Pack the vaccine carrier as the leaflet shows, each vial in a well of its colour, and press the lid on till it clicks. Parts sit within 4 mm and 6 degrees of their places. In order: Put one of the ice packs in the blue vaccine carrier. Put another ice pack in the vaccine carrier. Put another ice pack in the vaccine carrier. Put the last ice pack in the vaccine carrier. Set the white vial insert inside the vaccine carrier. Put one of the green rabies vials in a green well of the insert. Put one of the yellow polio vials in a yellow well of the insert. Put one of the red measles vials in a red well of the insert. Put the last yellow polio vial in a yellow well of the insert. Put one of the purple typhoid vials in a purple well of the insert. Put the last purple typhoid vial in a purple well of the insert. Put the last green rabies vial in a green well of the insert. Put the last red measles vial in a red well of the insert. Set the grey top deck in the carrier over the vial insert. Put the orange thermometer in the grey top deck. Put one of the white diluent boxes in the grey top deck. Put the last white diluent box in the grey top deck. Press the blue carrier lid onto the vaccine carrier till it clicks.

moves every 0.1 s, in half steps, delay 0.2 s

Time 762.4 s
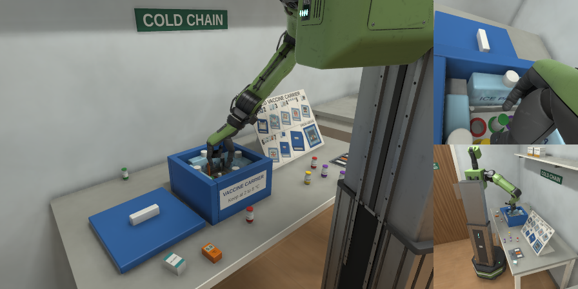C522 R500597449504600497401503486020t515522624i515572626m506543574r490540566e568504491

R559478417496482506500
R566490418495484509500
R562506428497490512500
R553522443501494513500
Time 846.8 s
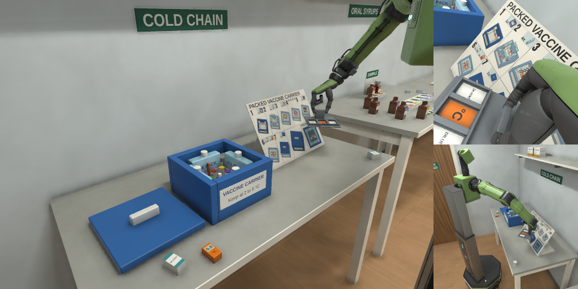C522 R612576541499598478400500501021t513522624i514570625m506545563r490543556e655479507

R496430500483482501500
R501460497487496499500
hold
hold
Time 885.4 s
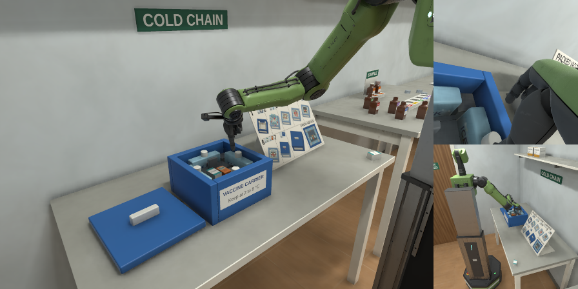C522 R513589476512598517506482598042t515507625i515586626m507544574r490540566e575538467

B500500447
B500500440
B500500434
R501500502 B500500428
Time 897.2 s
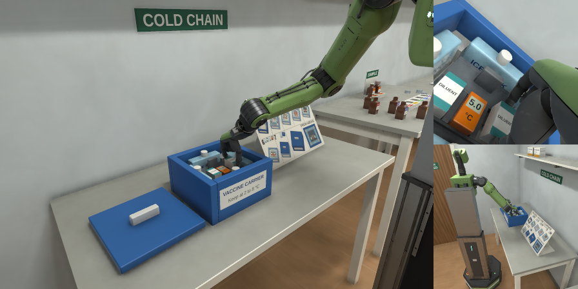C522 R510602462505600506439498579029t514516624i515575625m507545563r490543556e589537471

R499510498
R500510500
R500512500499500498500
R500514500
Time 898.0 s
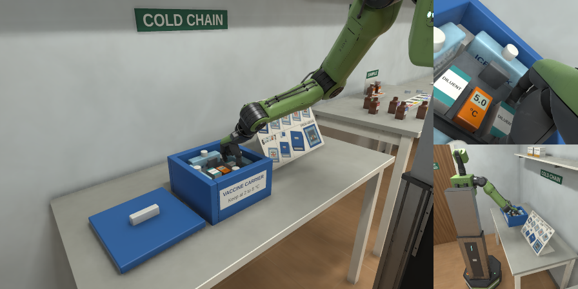C522 R510606462506600505438500578029t514516624i515575625m507545563r490543556e589539470

R499500498500500500500
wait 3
Rt500506499i501494499
R499502498t500501500i500499500
Rt500499500i500502500
Rt500498500i500503500
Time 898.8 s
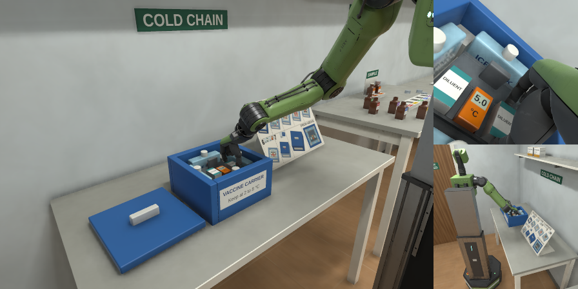C522 R510606462506600505438500578030t514515624i515576625m507545563r490543556e589539470

Rt500496500i500503500
R500498500i500503500
R500486500t500499500i500503500m500499503r500499503
R501474502503502503500t501506500i501495500m500499511r500497510
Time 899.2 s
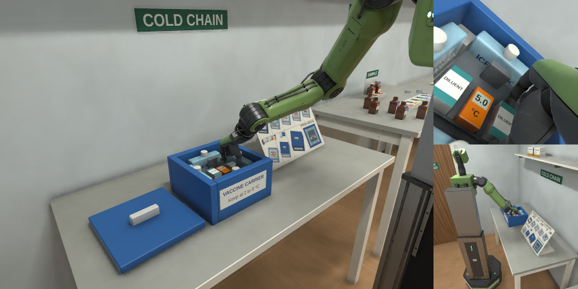C522 R510606462506600504438500578036t514511624i515579625m507545563r490543556e589539470

R493464514506512504500
R481460531509524505500t500505500i500495500r500499506
R460458553512536508500t500504500i500497500
R442458572513544509500t500504500
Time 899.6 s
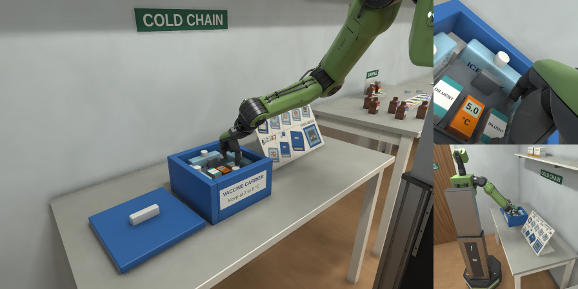C522 R509600464504600507442496582028t515516624i515575626m507544573r490540565e588537472

R435462580511546510500i500496500
R439468580509542511500i500499500
R446472579507536510500
R450476579505532511500i500501500
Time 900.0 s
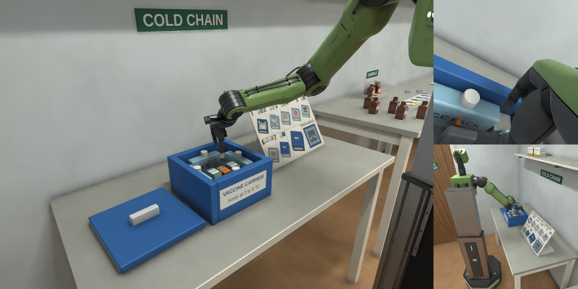C522 R496592481501599515474486595023t515520624i515572626m507544574r490540566e573535470

R452484579504530514500
R457490576500526515500
R468494560499520513500
R480498539500512511500
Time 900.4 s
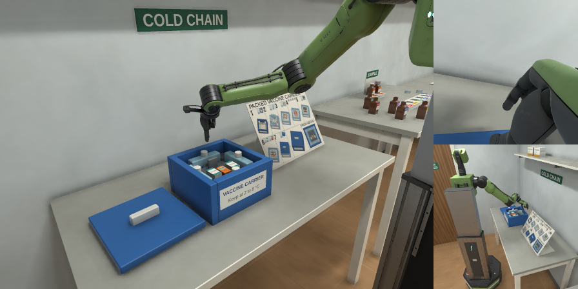C522 R486589495497598517494483598023t515520624i515573626m507544574r490540566e564533468

R493500519501506506500
hold
hold
R500498500
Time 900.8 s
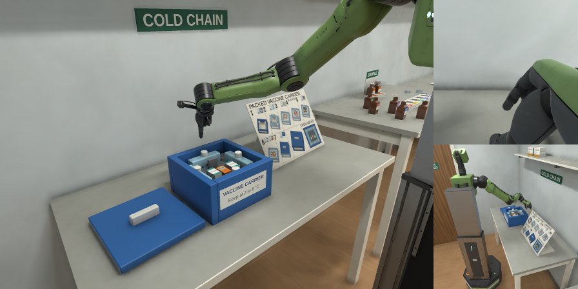C522 R482589502492598517504483599023t515520624i515573626m507544574r490540566e559531467

B500500501
B500500508
B500500521
R500500496 B500500537
B500500551
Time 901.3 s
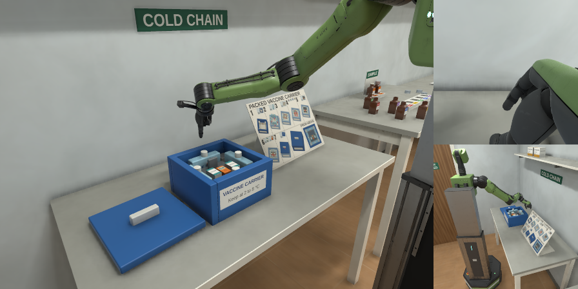C522 R481589501492598517502483599023t515520624i515573626m507544574r490540566e557531466

R498500495500498500500 B500500563
R498498496 B500500571
B500500575
B500500576
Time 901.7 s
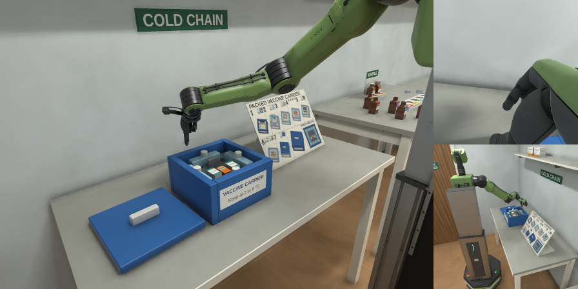C522 R467589480489598516489483598023t515520624i515573626m507544574r490540566e547531457

B500500573
B500500567
B500500559
B500500547
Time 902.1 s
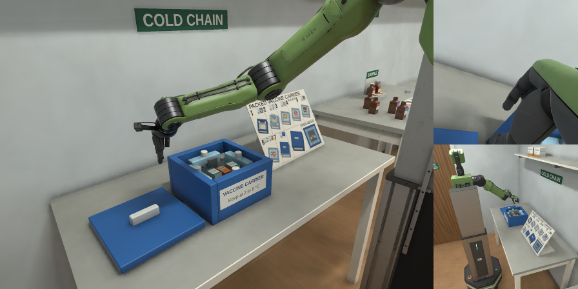C522 R447589439486598513465483592023t515520624i515573626m507544574r490540566e530531434

R501500502 B500500533
B500500517
R500500504500502500500
hold
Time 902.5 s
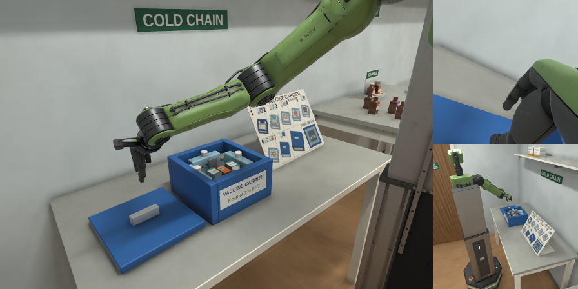C522 R441589416485598511454483587023t515520624i515573626m507544574r490540566e525531423

hold
hold
hold
R500518500499496498500
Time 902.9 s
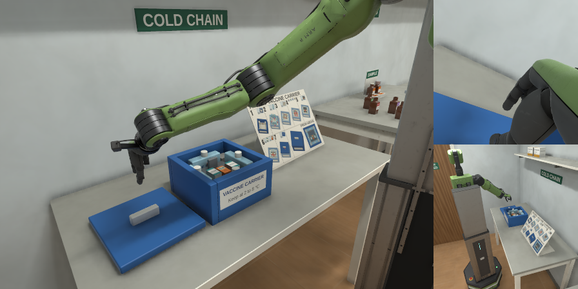C522 R441589417485598511455483588023t515520624i515573626m507544574r490540566e525531423

R499540503497490497500
R500572504493482494500
R502592504491476495500
R503582501490480498500
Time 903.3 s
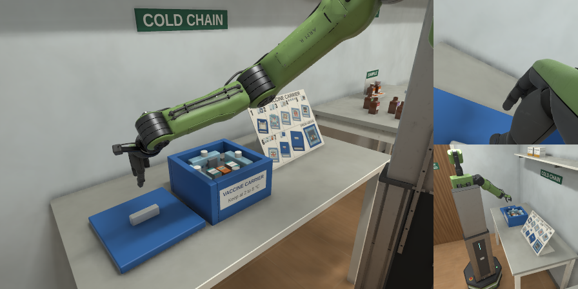C522 R441594417486599509450485586023t515520624i515573626m507544574r490540566e526532422

R503558501491486500500
R500528500
hold
hold
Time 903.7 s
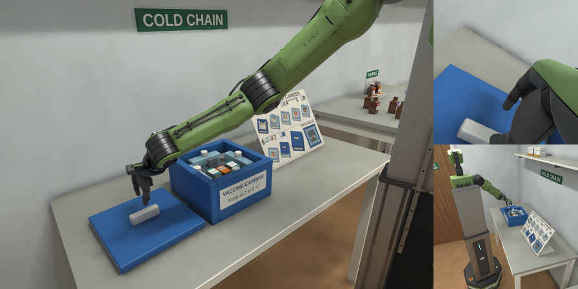C522 R442609417487599501440491579023t515520624i515573626m507544574r490540566e528535420

hold
R501516502497498499500
R499536503495496498500
R498552501491496495500
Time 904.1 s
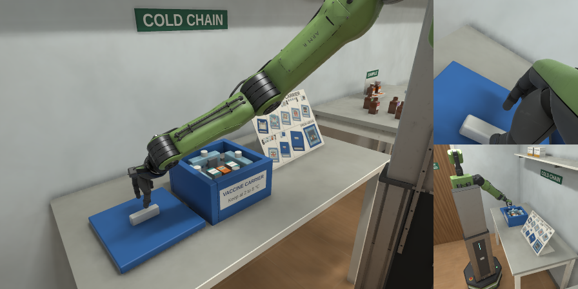C522 R441611417487599500439492579023t515520624i515573626m507544574r490540566e528535419

R498556501491496495500t500504500i500495500
R500546500493496494500t500505500
R501528502495496498500t500505500i500494500
R500512500497498499500t500504500i500494500
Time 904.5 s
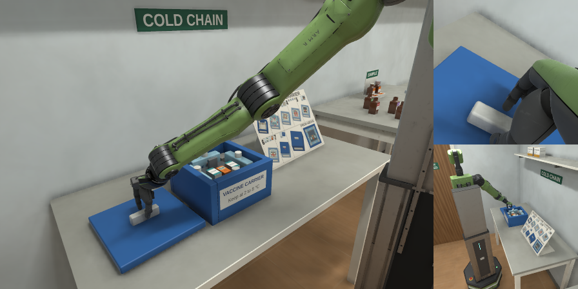C522 R441622417491599494436499577018t515523624i515569626m507544574r490540566e525535410

Rt500504500i500494500
Rt500504500i500494500
Rt500504500i500499499
Rt500502500
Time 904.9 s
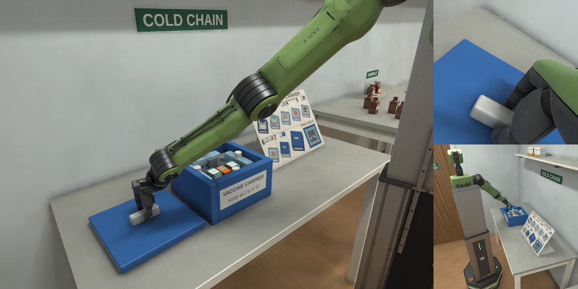C522 R441623417492599493436500577011t515528624i515564626m507544574r490540566e523534407

Rt501511497i502487496m500500499r500500499
Rt502521492i504475491m500500497r500500497
Rt503530488i506468486
R500498500m500500497r500500497
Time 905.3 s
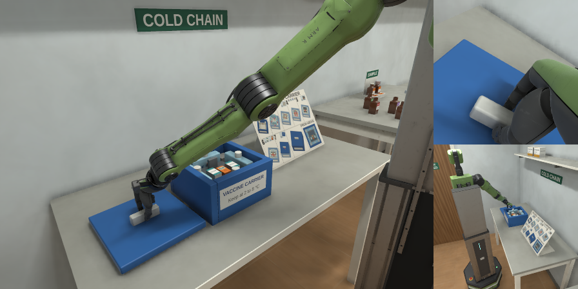C522 R441623417492599493436500577008t515530624i515561625m507544573r490540564e523535408

R500492500501502502500t503530488i506471487m500500497r500500497
R501484497503504501500m500500497
R504476485503504501500m500500497r500500497
R508470468503504501500
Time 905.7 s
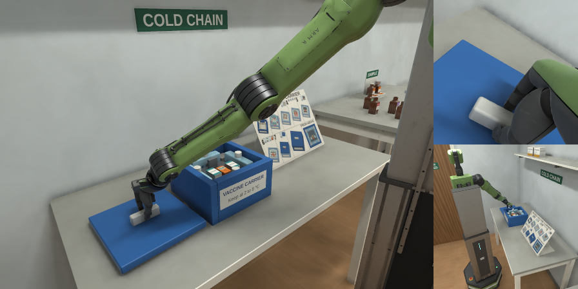C522 R441622417491599494437499578007t515530624i516560625m507544569r490540561e525535409

R518464443i506471486m500500497r500501497
R525458423499496498500
R533456408499490498500m500500497
R537452402497484499500r500501499
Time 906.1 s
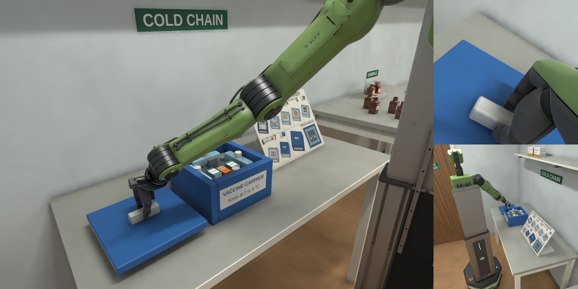C522 R445615407491599495437498578007t515530624i515560625m507544565r490541557e529538414

R546448398497476499500
R553442393497468497500m500501499r500501499
R559438392498462496500
R564436393499458498500
